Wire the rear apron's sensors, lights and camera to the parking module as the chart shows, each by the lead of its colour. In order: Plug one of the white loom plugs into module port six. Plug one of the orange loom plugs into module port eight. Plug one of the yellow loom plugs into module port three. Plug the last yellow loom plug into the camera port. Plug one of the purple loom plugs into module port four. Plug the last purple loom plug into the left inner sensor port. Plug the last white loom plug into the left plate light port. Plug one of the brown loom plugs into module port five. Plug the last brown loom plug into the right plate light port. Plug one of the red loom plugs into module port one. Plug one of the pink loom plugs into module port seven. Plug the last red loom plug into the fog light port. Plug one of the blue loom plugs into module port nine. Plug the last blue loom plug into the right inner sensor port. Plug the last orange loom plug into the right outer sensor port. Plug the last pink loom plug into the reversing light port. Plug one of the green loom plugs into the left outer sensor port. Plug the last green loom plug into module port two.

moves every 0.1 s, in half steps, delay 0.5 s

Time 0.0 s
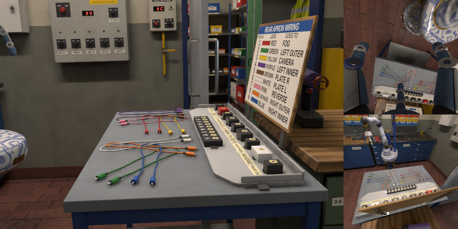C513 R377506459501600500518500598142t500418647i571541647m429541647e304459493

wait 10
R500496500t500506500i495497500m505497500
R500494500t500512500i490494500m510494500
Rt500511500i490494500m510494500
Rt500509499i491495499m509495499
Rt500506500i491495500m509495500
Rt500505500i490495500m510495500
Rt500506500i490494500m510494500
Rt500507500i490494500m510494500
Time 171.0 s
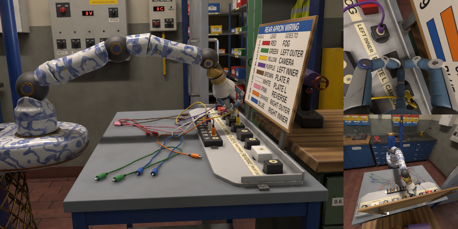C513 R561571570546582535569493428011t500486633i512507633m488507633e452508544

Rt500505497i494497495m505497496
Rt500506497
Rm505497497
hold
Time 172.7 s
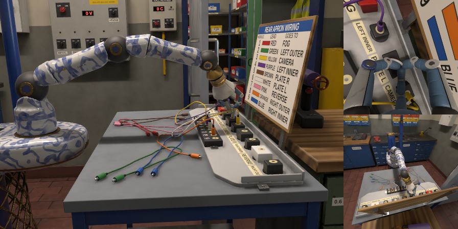C513 R562572569546581536569492428002t500491632i510505633m495504631e452509544

R507520500
R508520503
R507520505
hold
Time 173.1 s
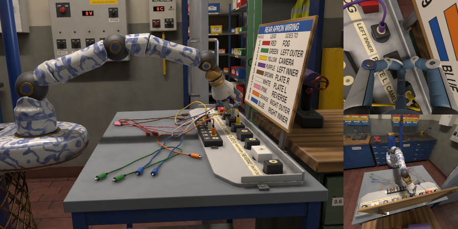C513 R560573569547581535569492428002t500491633i511505632m496503631e452507544

hold
R505510503
R505500503
R504496505
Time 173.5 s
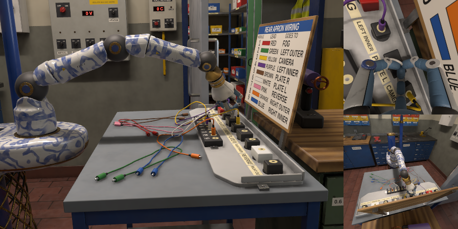C513 R561573569546581535569492428002t500490633i511505632m496503631e452508544

R502494504
R503496502t500502497i496499497m500500499
Rt500495499i504503499m494504501
Rt500491499i508505499m490507501
Rt500490500i509505500m490507501
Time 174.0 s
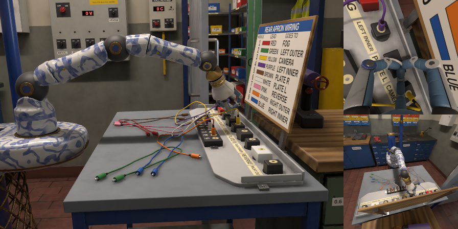C513 R561572569546582535569493428002t500490634i509504633m494503631e452508544

Rt500492500
Rt500494500m497502500
hold
Rt500498501
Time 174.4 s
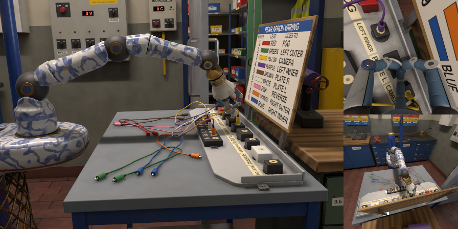C513 R561572569546582535569493428006t500488632i510506632m491505632e452508544

hold
R497496498t500500501
R479480488t500501501
R457460478
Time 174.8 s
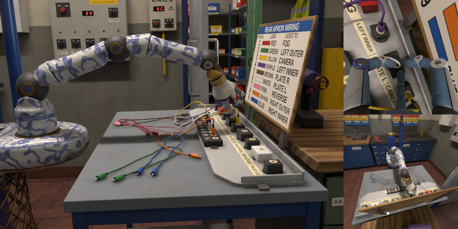C513 R561572569546582535569492428025t500478632i517510633m483510632e452508544

R429450466t500502500
R413454458
R408466457
R418478464
R450488478
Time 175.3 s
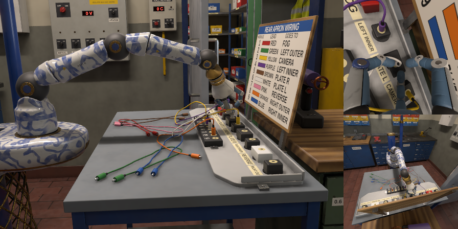C513 R558569568546581535569492428025t500478633i518510633m483510632e448500542

hold
hold
hold
R471482507
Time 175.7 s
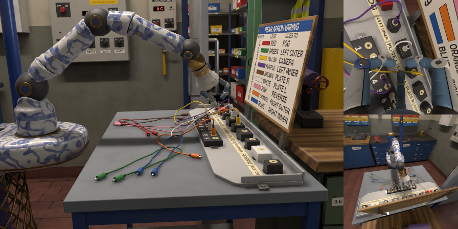C513 R540560559547581535569492428024t500480633i518510633m483510632e433480536

R442464518497498501500
R419456541486486503500
R412464566476472508500
R411478585463456511500
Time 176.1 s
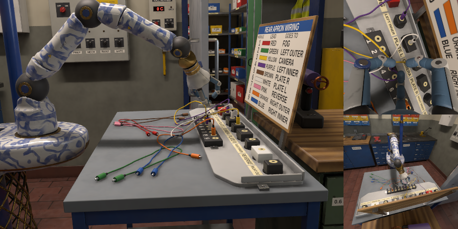C513 R537560557546582535569492428024t500480633i518510633m483510632e432479536

R413490596454442515500
R423506605450432519500
R436520611453426526500
R459536613459430528500
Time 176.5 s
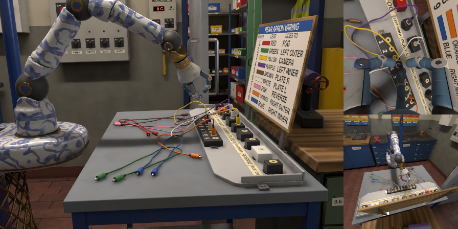C513 R523553564543584533574488433024t500480633i518510633m483510632e419469541

R482550609469440525500
R505564588480458518500
R519568561489474512500
R519560532495488507500
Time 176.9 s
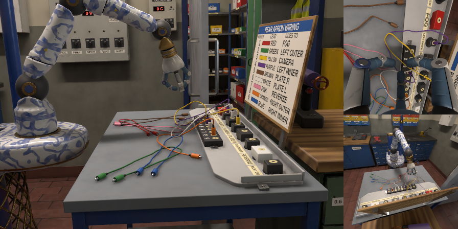C513 R505552584521596517596483476024t500480633i518510633m483510632e418469553

R511548515
R504528505
hold
hold
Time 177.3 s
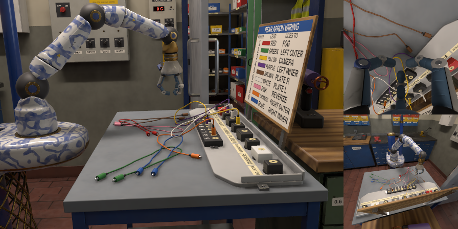C513 R502564605502600501599498517024t500480633i518510633m483510632e432485568

hold
hold
R499530497
R498560496
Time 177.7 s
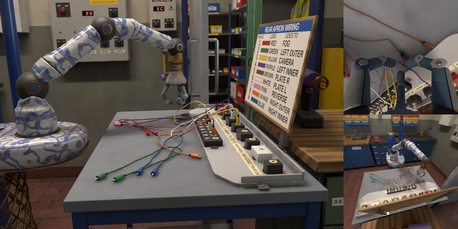C513 R504573608500600500598500520024t500480633i518510633m483510632e435490570

R499570494
R498566496
R497554498
R498538499
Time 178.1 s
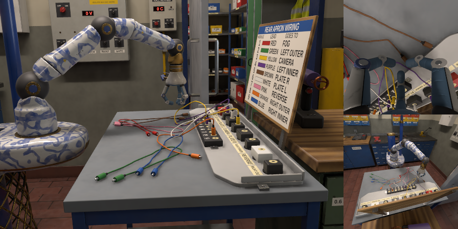C513 R504575608500600500598500520024t500480633i518510633m483510632e436490570

R498518499
R501508498
R501506498502502501500
Rm499500501
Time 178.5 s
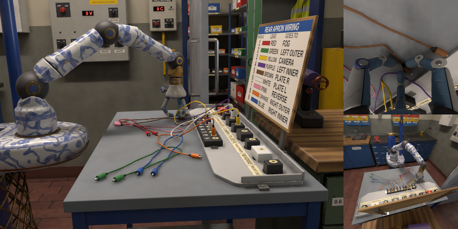C513 R504589607500600500598500520024t500480633i518510633m483510632e438495571

R500506500500500500500
Rm499500502
R500504500i500500502
Rt500502501i498499501m501499501
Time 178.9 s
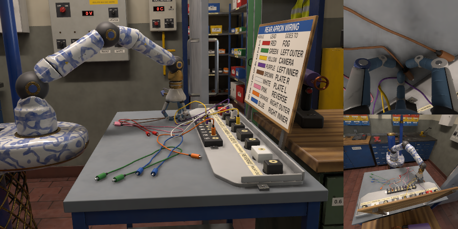C513 R504591607500600500598500519024t500480632i517510632m483510632e439495571

Rt500504501i496498501m503498501
R500504500t500505500m504498500
Rt500504500i496498500m504498500
Rt500504500i496498500m504498500
Ri500500501m501499501
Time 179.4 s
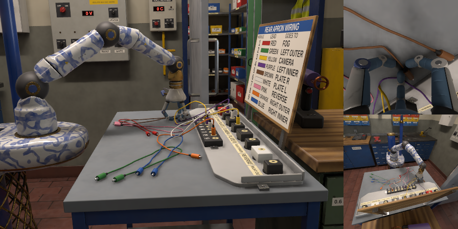C513 R504591607500600500598500519023t500481632i517509632m483510632e439495571

Rt500504501m499501501
Rt500504500
Rt500504500
Rt500504500
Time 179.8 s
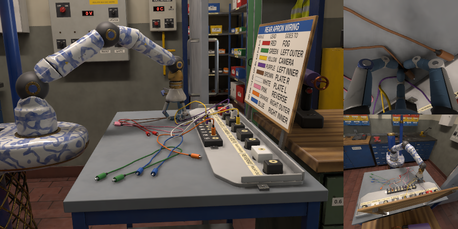C513 R504591607500600500598500519012t500486632i512507632m487508632e439495571

Rt500504500
Rt500504500
Rt500504500
Rt500504500
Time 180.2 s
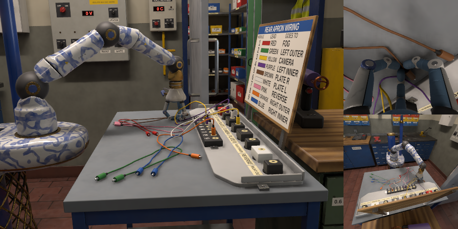C513 R504591607500600500598500519009t500491632i512507632m488508632e439495571

Rt500505500
Rt500501500i499499500m500499500
R501504498t500502498i496497498m504497498
Ri496496498
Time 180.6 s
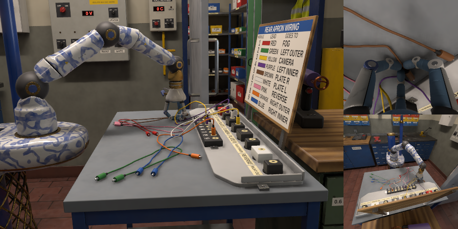C513 R504591607500600500598500520007t500495632i512508632m487508632e439495571

R500502500
R500496500
R500490500
R500482500
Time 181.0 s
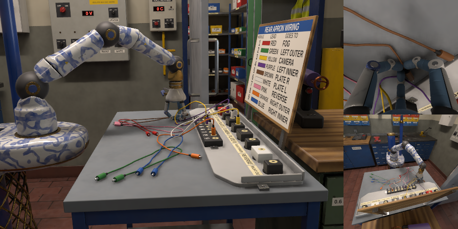C513 R504591607500600501598500520005t500497632i512508632m488507632e439495571

R498476499
R498468499
R500464500
R500476500
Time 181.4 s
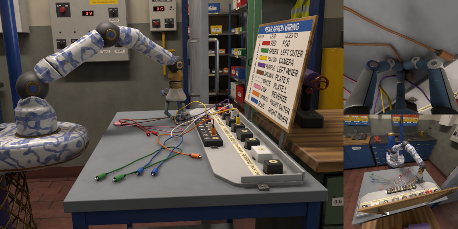C513 R504590607500600500598500519003t500497632i511507632m490506631e439495571

R500492500
hold
hold
R487470498
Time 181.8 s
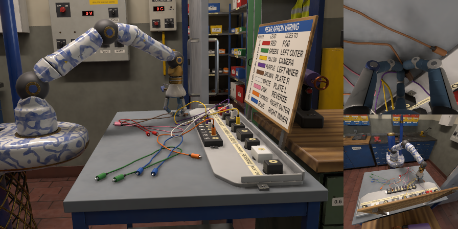C513 R504584607500600500598500519003t500497632i511507632m490506631e437492570

R472438495501502498500
R456416482507512497500
R452414465513526495500
R456428441523542491500
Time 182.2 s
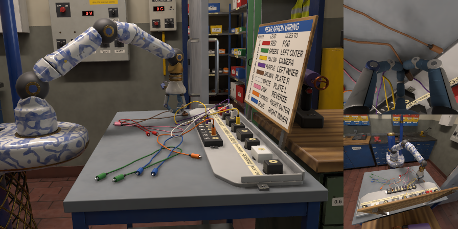C513 R504583607500600500598500519003t500497632i511507632m490506631e437492570

R464444422531556490500
R483462408540564491500
R501476406547568495500
R518486410550570501500
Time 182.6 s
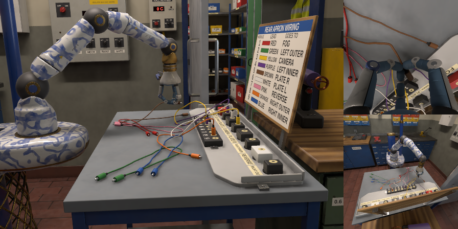C513 R496567603503600506599496510003t500497632i511507632m490506631e426477563

R527492417554568506500
R536494425558564508500
R544492428560560512500
R553492430564556517500
